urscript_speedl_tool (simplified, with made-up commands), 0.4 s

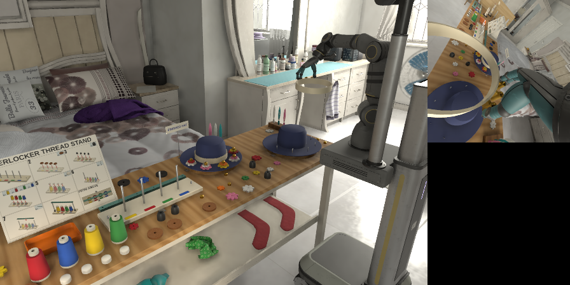R 477 385 1667, 0 100 0, -99 0 -13, 63, tips 13 3 105, 20 77 106, 5 80 105. Base. Camera 784, -1 40 92, 100 2 0

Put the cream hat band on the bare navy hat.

speedl(in_tool([-0.038, 0.032, 0.093, -0.02, 0.00, 0.06]), a=5)
rq_move(104)
set_thumb([0.000, 0.000, 0.000])
set_index([0.000, 0.000, 0.000])
set_middle([0.000, 0.000, 0.000])
set_base([0.000, 0.000, 0.000])
